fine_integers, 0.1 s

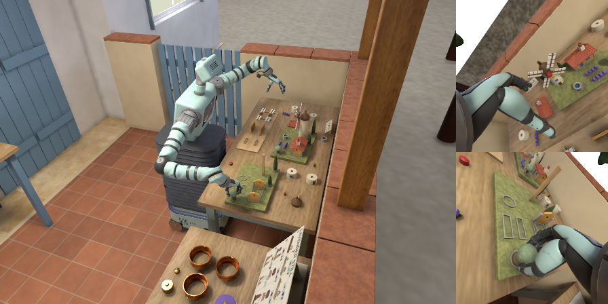R 424 -482 64, -2 0 -100, 74 67 -1, 35, tips 12 15 104, 20 63 105, 5 63 105. L 501 231 303, 0 0 -100, -100 -1 0, 81, tips 13 10 103, 18 -89 104, 3 -90 105. Base. Camera 797 -1606 1231, -26 75 -60, 95 30 -4
42427,-48192,6373,-12659,-28495,86,3524,1226,1525,10425,1993,6350,10546,511,6269,10525,50091,23105,30261,22269,-22132,39,8060,1280,1034,10331,1780,-8908,10424,345,-8958,10523,0,0,0

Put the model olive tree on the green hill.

42383,-48165,6359,-12659,-28499,96,2028,1278,2077,10374,1993,6100,10547,511,5918,10474,50093,23091,30265,22264,-22127,51,8060,1280,1034,10331,1780,-8907,10424,345,-8958,10523,0,0,0
